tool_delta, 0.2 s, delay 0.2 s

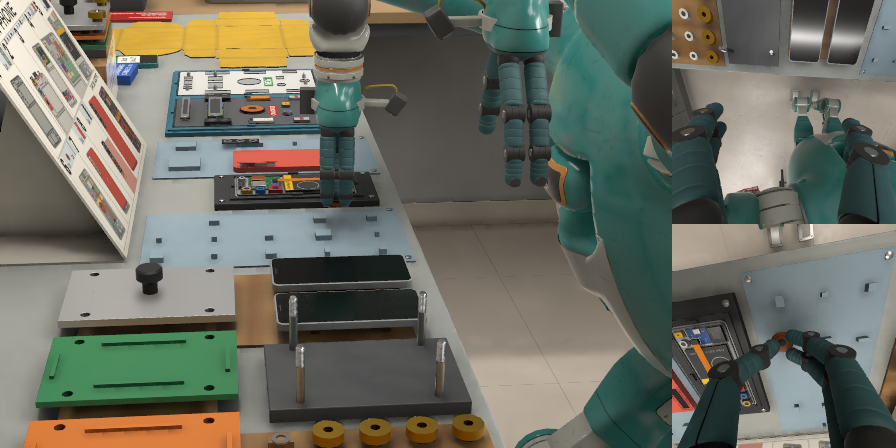R 5 494 1313, -1 100 0, 0 0 -100, 5, tips 0 -13 146, 12 10 147, -12 9 147. L 163 326 1000, 0 100 0, -11 0 99, 126, tips 0 75 145, 12 -74 147, -12 -74 147. Base. Camera 526, 0 38 93, 100 -1 0

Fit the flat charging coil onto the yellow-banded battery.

R483459486500500563495t500508496i500494498m500494497 L500500500 B500500500
